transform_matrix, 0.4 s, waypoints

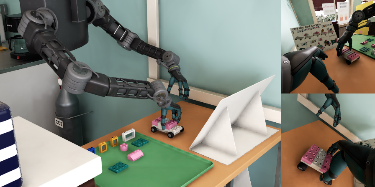R 556 -4 47, -2 1 -100, 31 95 0, 77, tips 15 1 124, 24 92 125, 6 93 125, -10 40 66. L 508 202 108, -8 -44 -90, -86 48 -16, 96, tips 15 12 123, 21 -106 124, 4 -106 125, -13 -107 122. Base. Camera 1085 -1497 776, -39 86 -34, 92 40 -3
right matrix: -0.950 0.313 -0.018 0.556 0.312 0.950 0.008 -0.004 0.020 0.002 -1.000 0.047; gripper: 0.077; thumb: 0.015 0.001 0.124; index: 0.024 0.092 0.125; middle: 0.006 0.093 0.125; ring: -0.010 0.040 0.066
left matrix: -0.499 -0.863 -0.076 0.508 -0.761 0.478 -0.438 0.202 0.414 -0.161 -0.896 0.108; gripper: 0.096; thumb: 0.015 0.012 0.123; index: 0.021 -0.106 0.124; middle: 0.004 -0.106 0.125; ring: -0.013 -0.107 0.122
base: 0.000 0.000 0.000

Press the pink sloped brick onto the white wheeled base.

right matrix: -0.950 0.313 -0.018 0.549 0.313 0.950 0.008 -0.031 0.019 0.002 -1.000 0.083; ring: -0.010 0.041 0.066
left matrix: -0.499 -0.863 -0.075 0.509 -0.761 0.478 -0.438 0.202 0.414 -0.161 -0.896 0.107
